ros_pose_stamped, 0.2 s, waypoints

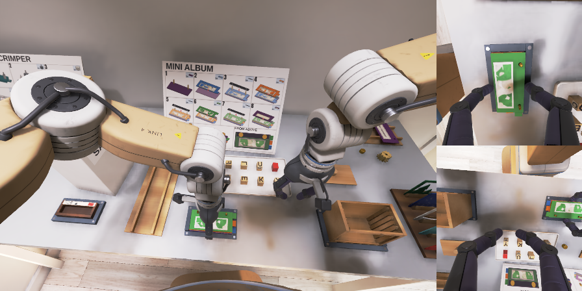R 299 -197 152, 0 0 -100, 10 100 0, 22, tips 0 -20 147, 0 19 147. L 295 4 29, 0 -1 -100, 99 -11 0, 56, tips 0 36 146, 0 -36 147. Base. Camera 93 -6 607, 63 -3 -77, -5 -100 0
right_pose: {position: {x: 0.2989, y: -0.1974, z: 0.1517}, orientation: {x: -0.050, y: -0.999, z: -0.001, w: 0.000}}
right_gripper: {position: 0.0219}
right_thumb: {thumb_x: 0.0000, thumb_y: -0.0197, thumb_z: 0.1465}
right_index: {index_x: 0.0000, index_y: 0.0188, index_z: 0.1467}
left_pose: {position: {x: 0.2945, y: 0.0037, z: 0.0293}, orientation: {x: 0.746, y: 0.666, z: -0.003, w: 0.004}}
left_gripper: {position: 0.0562}
left_thumb: {thumb_x: 0.0000, thumb_y: 0.0364, thumb_z: 0.1464}
left_index: {index_x: 0.0000, index_y: -0.0364, index_z: 0.1468}
base: {forward: 0.0000, left: 0.0000, turn_left: 0.000}

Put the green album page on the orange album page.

right_pose: {position: {x: 0.2985, y: -0.1976, z: 0.1520}, orientation: {x: -0.044, y: -0.999, z: 0.001, w: 0.000}}
right_gripper: {position: 0.0224}
right_thumb: {thumb_x: 0.0000, thumb_y: -0.0202, thumb_z: 0.1465}
right_index: {index_x: 0.0000, index_y: 0.0187, index_z: 0.1467}
left_pose: {position: {x: 0.2944, y: 0.0038, z: 0.0299}, orientation: {x: 0.746, y: 0.666, z: -0.003, w: 0.004}}
left_gripper: {position: 0.0630}
left_thumb: {thumb_x: 0.0000, thumb_y: 0.0394, thumb_z: 0.1463}
left_index: {index_x: 0.0000, index_y: -0.0392, index_z: 0.1466}
base: {forward: 0.0004, left: 0.0003, turn_left: -0.001}
